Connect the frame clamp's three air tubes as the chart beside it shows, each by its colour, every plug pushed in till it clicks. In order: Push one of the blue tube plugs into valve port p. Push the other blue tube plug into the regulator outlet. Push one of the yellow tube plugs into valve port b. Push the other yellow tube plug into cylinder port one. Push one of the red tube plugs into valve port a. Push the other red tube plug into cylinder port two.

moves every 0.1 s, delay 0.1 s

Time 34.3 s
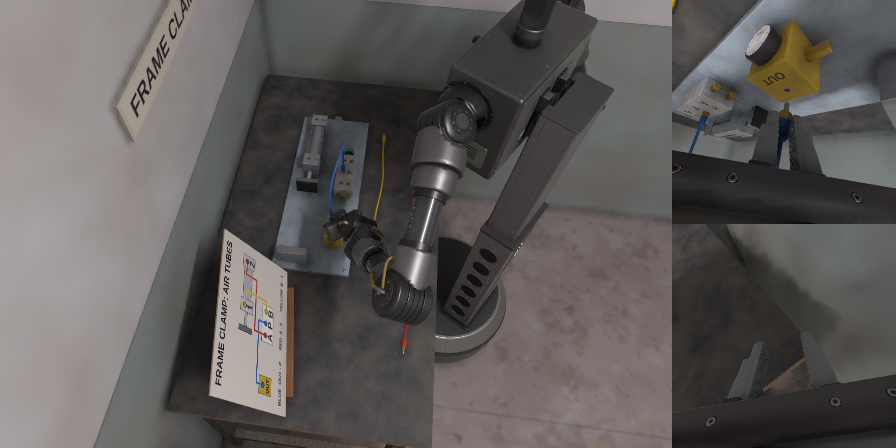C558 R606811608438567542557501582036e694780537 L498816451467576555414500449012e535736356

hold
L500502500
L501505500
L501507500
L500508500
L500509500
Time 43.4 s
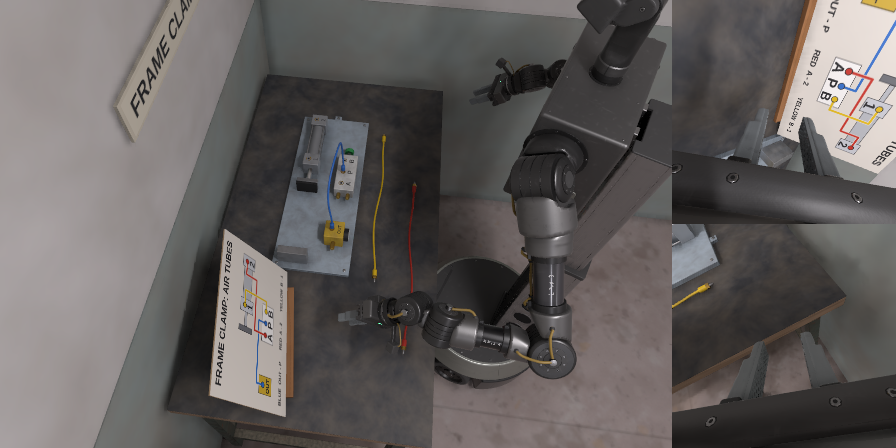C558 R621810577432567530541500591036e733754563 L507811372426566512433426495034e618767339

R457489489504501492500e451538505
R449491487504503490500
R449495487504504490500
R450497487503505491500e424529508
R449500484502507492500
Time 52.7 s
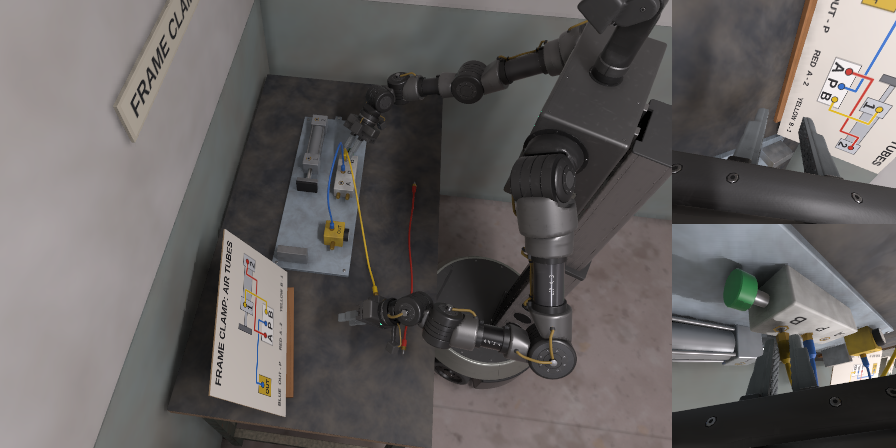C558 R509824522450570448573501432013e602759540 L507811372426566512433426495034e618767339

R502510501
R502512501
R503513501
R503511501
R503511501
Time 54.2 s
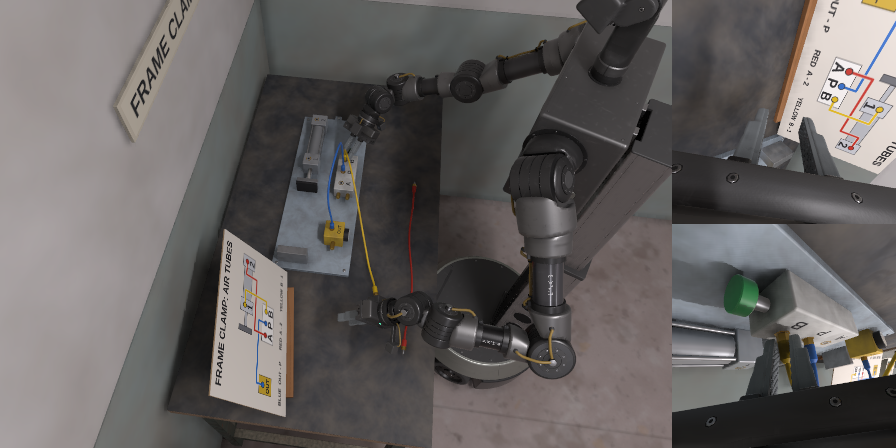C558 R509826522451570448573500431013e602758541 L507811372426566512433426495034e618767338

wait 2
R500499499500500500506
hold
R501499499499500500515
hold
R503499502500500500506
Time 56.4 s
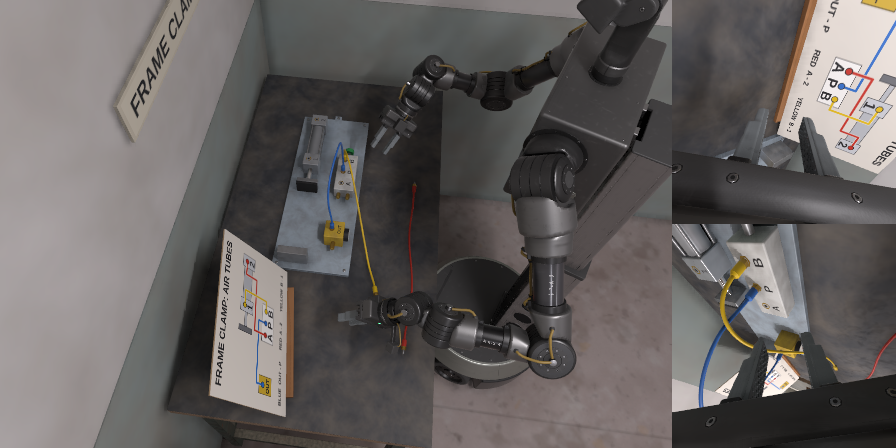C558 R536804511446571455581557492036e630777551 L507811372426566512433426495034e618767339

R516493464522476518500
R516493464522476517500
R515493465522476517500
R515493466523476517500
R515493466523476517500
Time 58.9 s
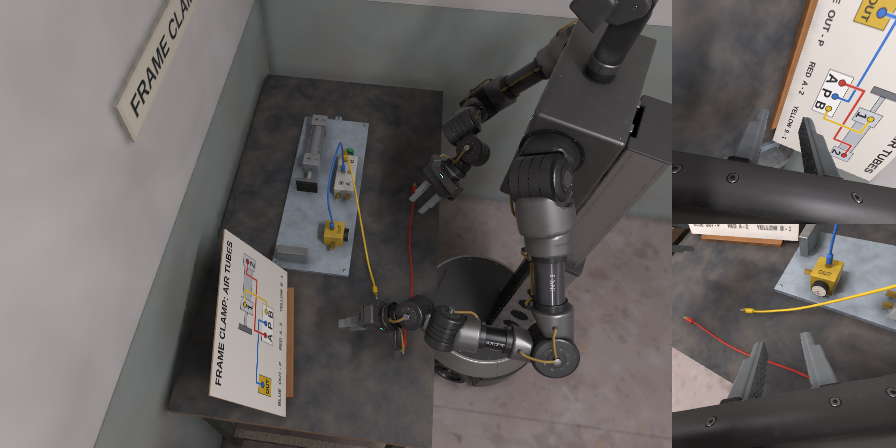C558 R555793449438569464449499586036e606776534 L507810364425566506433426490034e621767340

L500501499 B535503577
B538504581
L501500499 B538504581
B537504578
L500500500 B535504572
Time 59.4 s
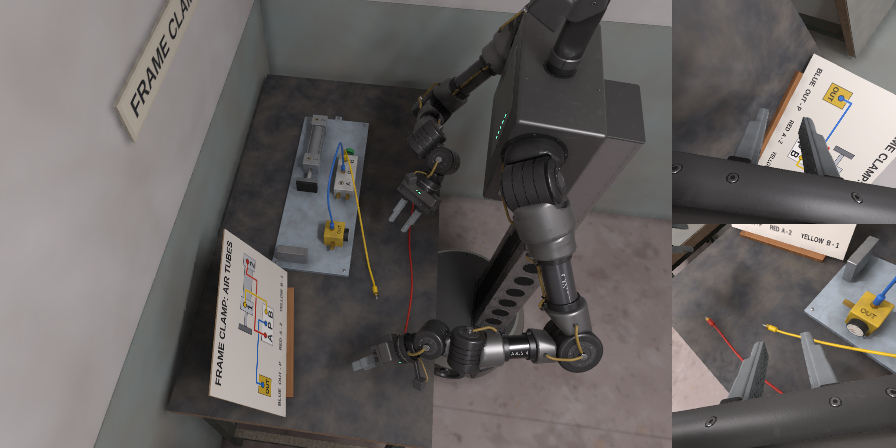C558 R542793432449569450430499571036e575776529 L517811339426566488438426474034e632767342

B532504563
B526503551
L500500501 B519502535
B512502521
R502499502 L500498501
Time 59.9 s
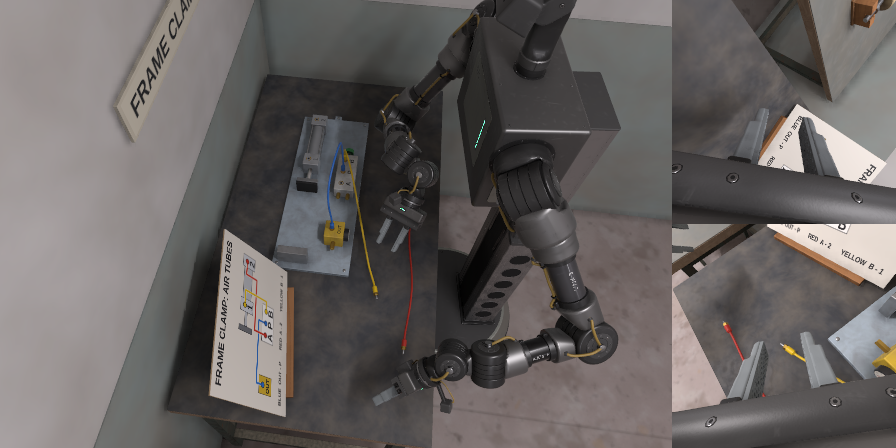C558 R535793417460570441417500556036e545776516 L528811320430567474444426462034e642767347

L500498501
hold
hold
hold
hold
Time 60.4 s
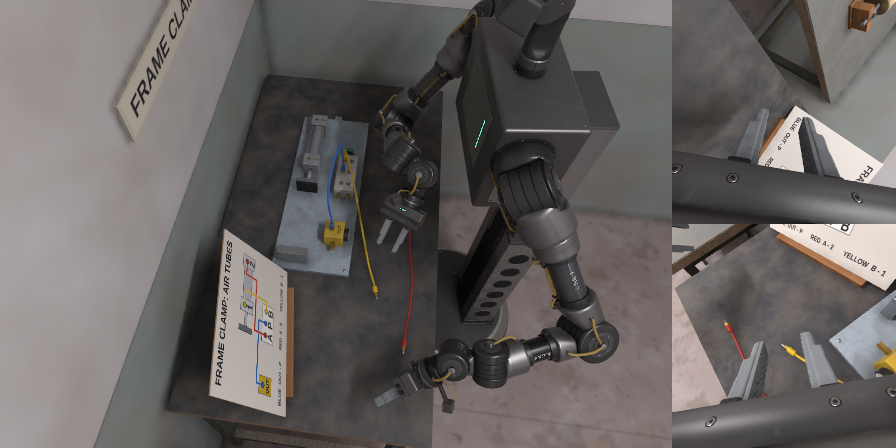C558 R535793417460569440417499556036e545777516 L528811321430566474444426462034e642767347

hold
hold
R499514494501491499500e474482515 B500500500
R496529488501483499500e463473523
R491539488501480499500e472479521
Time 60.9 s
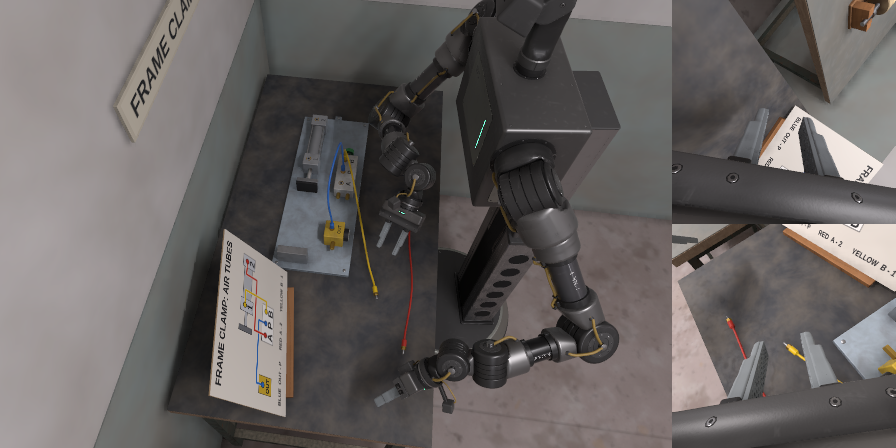C558 R535797416465570438413499549036e541774518 L529810320430566474444426462034e641767347

R493548489500480499500
R496554490500481500500
R498554492500484500500
R498546494500488500500
R498532497
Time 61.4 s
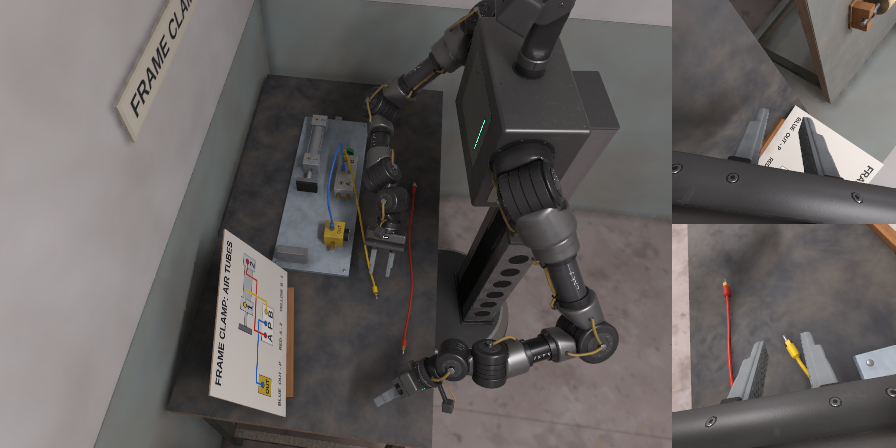C558 R532825410488572431401500517036e535769522 L528811321430566474444426462034e641767347

R499519499500498500500
R500508500
hold
hold
hold
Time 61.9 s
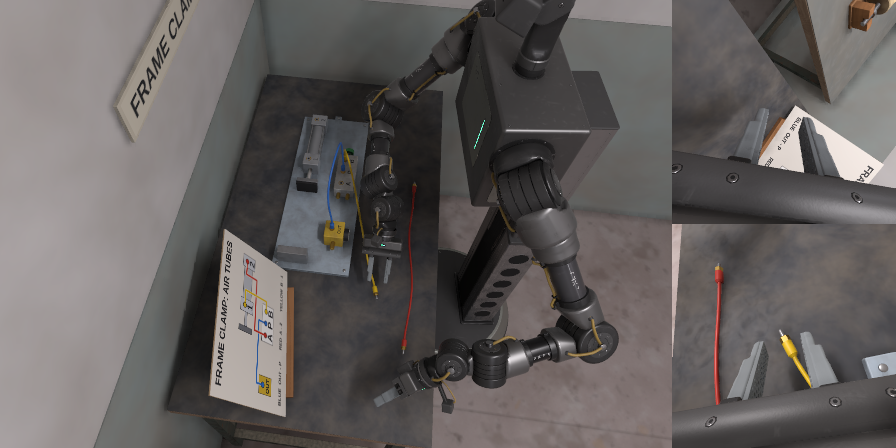C558 R532830409489572431401500515036e536770521 L528811321430566474444426462034e641767347

R499505498
R499510495
R498516492
R498520491
R498519494
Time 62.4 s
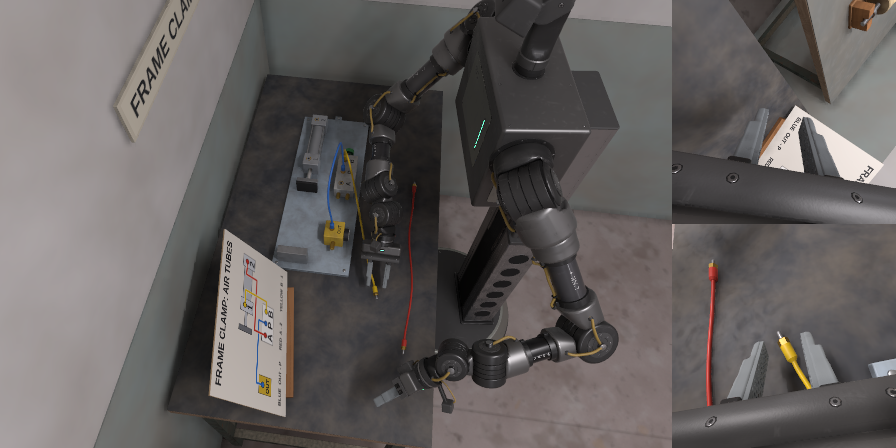C558 R531836406489572431401500515036e538772517 L528811321430566474444426462034e641767347

R499514497
R499509499
R500506500
hold
hold
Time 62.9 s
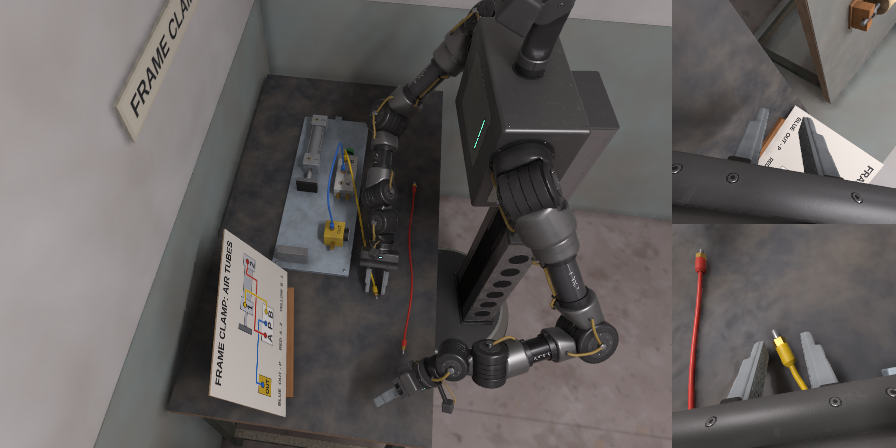C558 R530841406489572431401500515036e540773515 L528811321430566474444426462034e641767347

hold
R500500500500500500464
hold
hold
hold
hold
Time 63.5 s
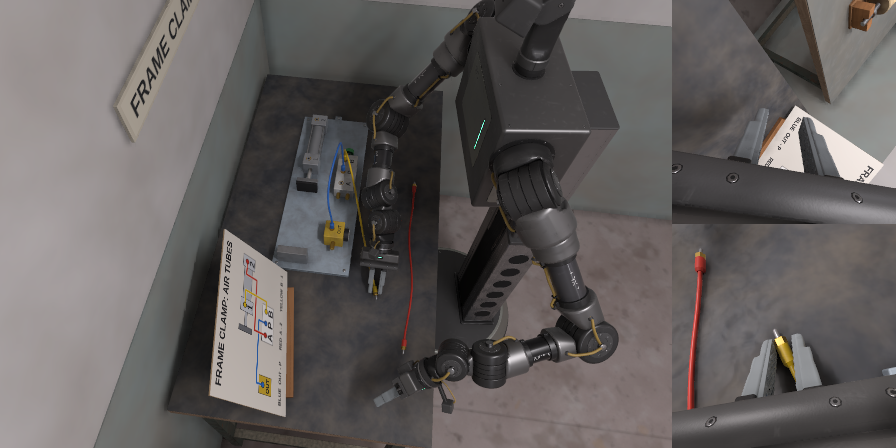C558 R530841405489572431401500515013e540773515 L528811321430566474444426462034e641767347

hold
R500498501
R500495501
R500488500
R500482500
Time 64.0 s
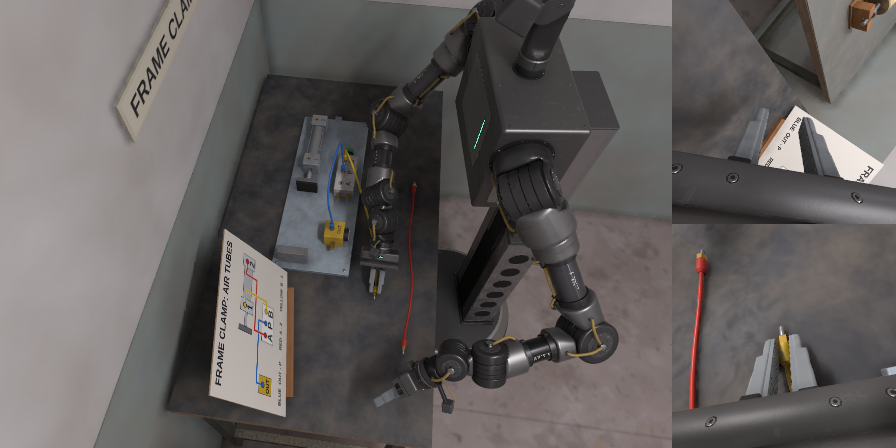C558 R530840406489572431401500515013e539772516 L528811321430566474444426462034e641767347

R500481500
R500486500
R500492500
R500496500
hold
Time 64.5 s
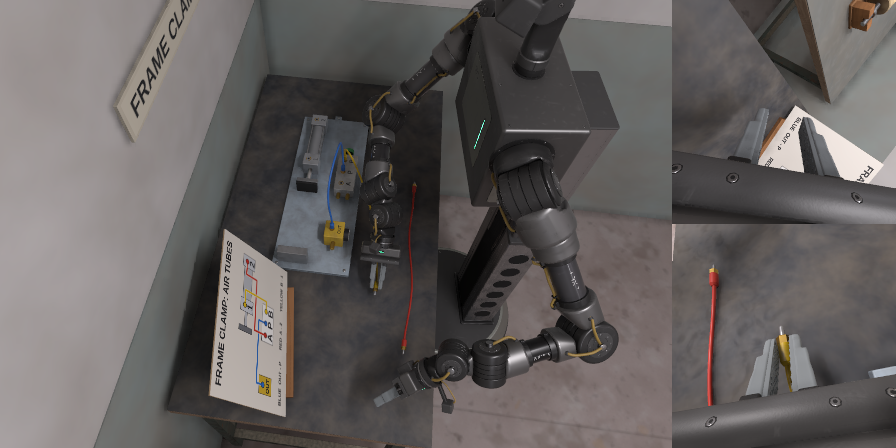C558 R530832406489572431401500515013e536770517 L528811321430566474444426462034e641767347

hold
R500500500
R500493502
R500481505500499500500
R498465511
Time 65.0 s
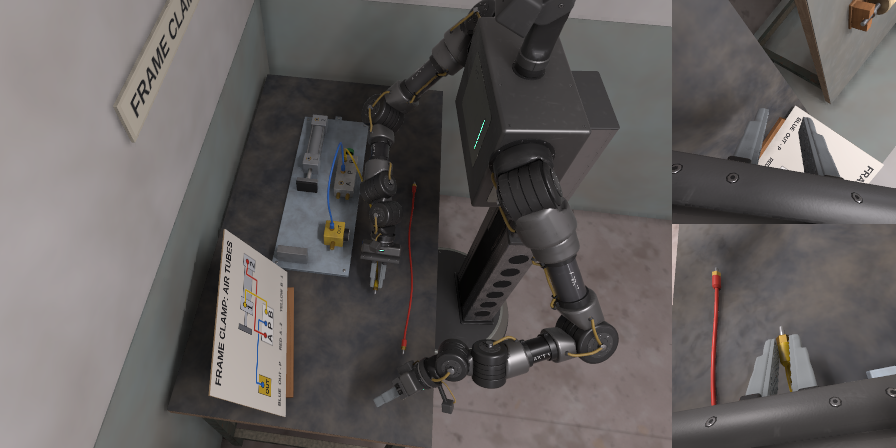C558 R531830406489572431401500515013e536770517 L528811320430566474444426462034e641767347

R497451516499499498500e483486520
R497443521498501495500e482482522
R495441524498505492500
R494442526498508489500
R493443529498510486500
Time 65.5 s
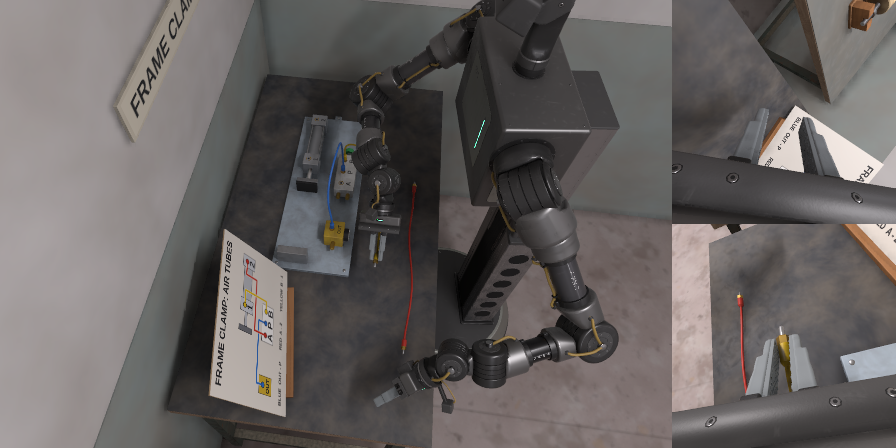C558 R528800418492570429403510521013e525759529 L528811321430566474444426462034e641767347

R491444531498511484500
R490445533498512483500
R489447535498513481500
R489449537498514480500
R487451540499515478500
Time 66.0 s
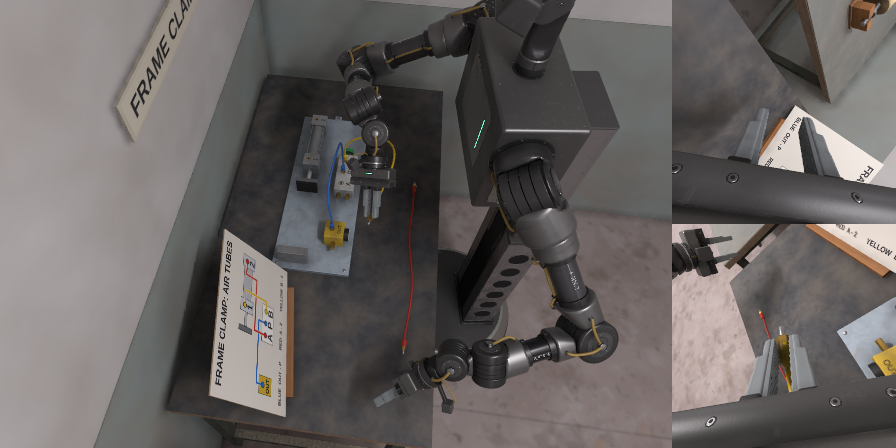C558 R523771435497568427418540541013e515741544 L528811321430566474444426462034e641767347

R487454541499516477500
R485458542499518475500
R484463543500519474500
R484470544500519474500
R483477544500520474500
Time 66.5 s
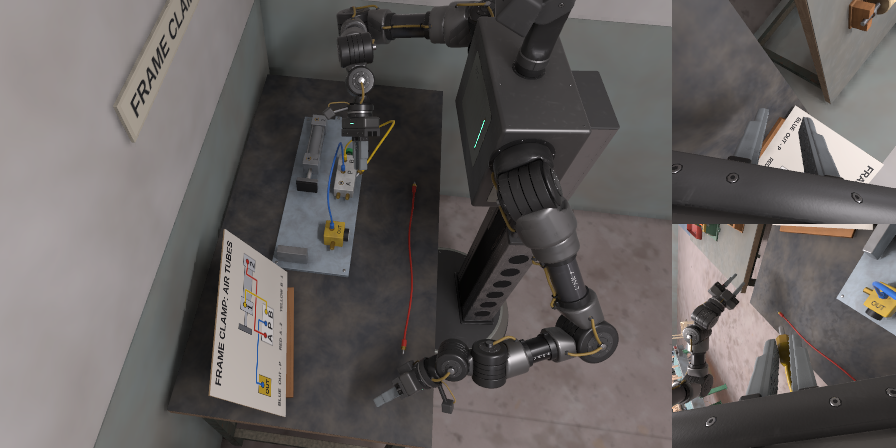C558 R515751458503567426460568561013e516725565 L528811321430566474444426462034e641767347

R481484543501521473500
R481492542501521473500
R481500540502522474500
R481507539502522475500
R481513538502522475500
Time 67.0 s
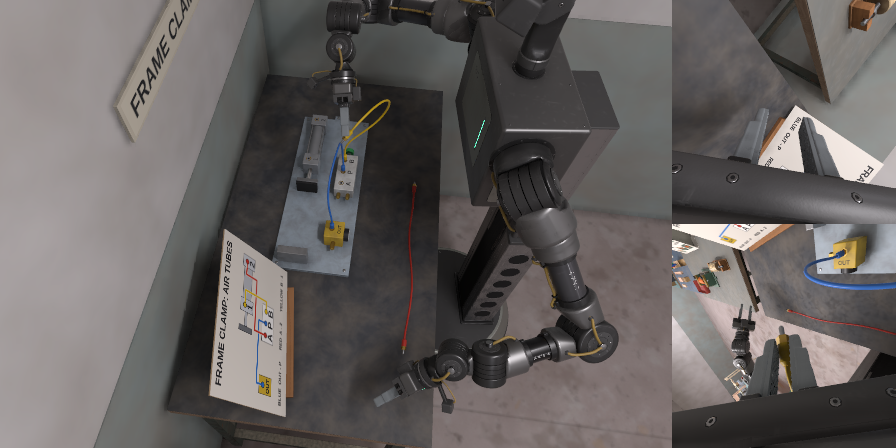C558 R505748480506567426521572566013e526722583 L528811321430566474444426462034e641767347

R481520537502522475500
R480527536503523475500
R480532535503523476500
R480537535503523476500
R480541534503523476500e513509509
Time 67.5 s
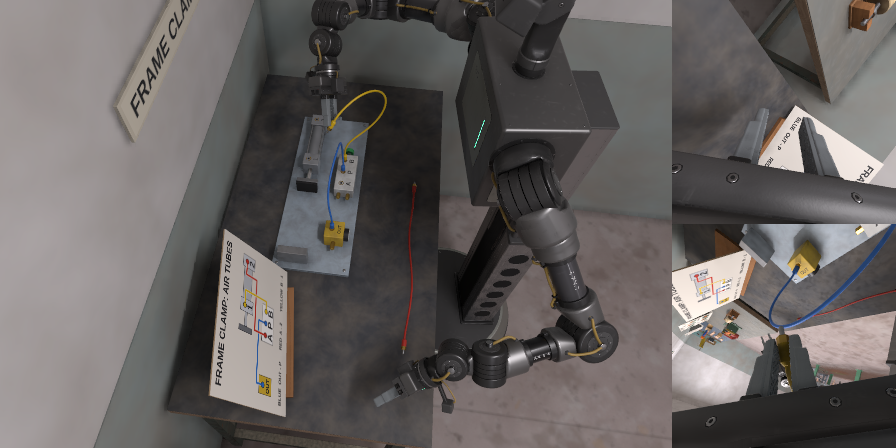C558 R496760497506567426570551551013e533725591 L528811321430566474444426462034e641767347

R480545532503523478500
R481549529503522479500
R483549526503520481500
R485548522502517483500
R487544518502515487500
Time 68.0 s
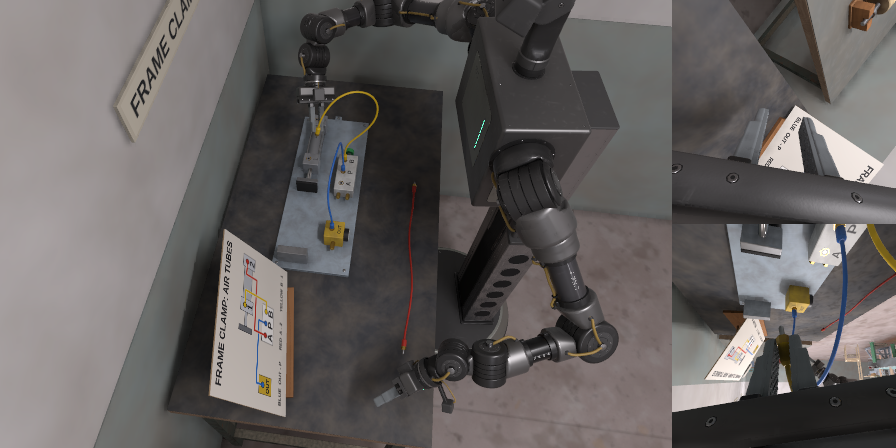C558 R486785513504568427597515519013e538732592 L528810321430566474444426462034e641767347

R488540515502512490500
R491534512501508493500
R493529508501505496500
R495525506
R495522504501501500500
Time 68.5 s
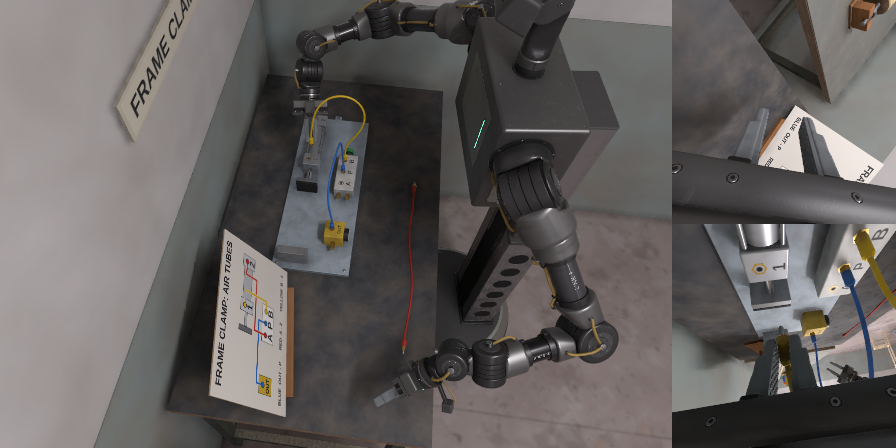C558 R481804519502569428600500503013e537739587 L528811321430566474444426462034e641767347

R495522504
R496522505501501500500
R496520504
R497515503500501500500
R498509502
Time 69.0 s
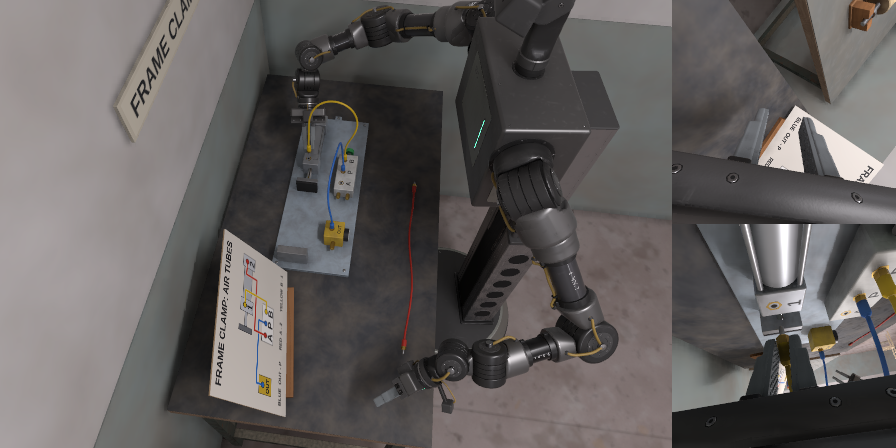C558 R479815522502570428600500502013e535742582 L528811321430566474444426462034e641767347

hold
R500501500
hold
hold
R500502500
R500505501
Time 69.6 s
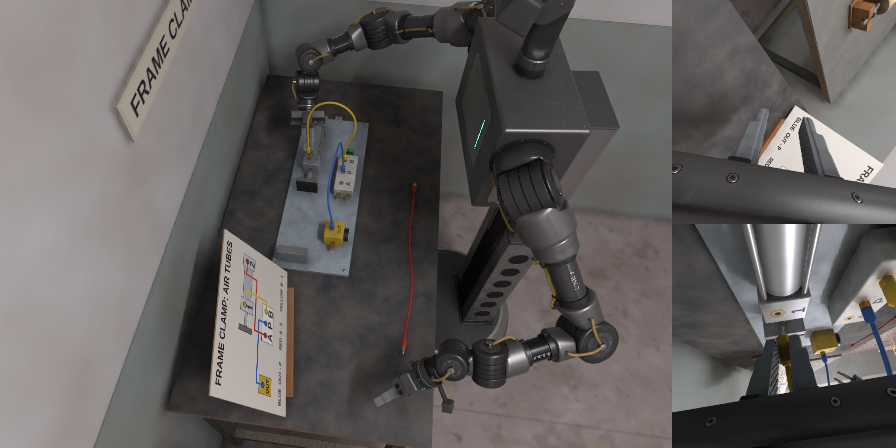C558 R479817522501570428600500501013e534743581 L528811321430566474444426462034e641767347

R501507500
R501508500
R500509500
R500510500
R500510501
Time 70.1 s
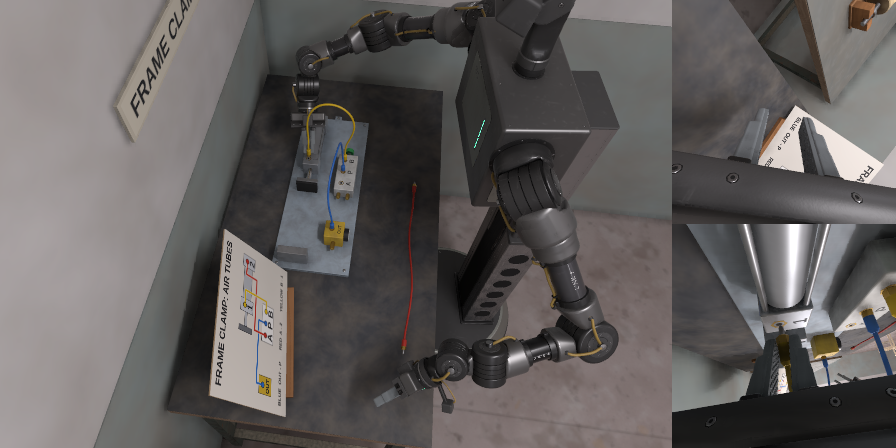C558 R479821522501569428600500502013e533744578 L528811321430566474444426462034e641767347

R501511501
R501511502
R501512502
R501513503
R501512503
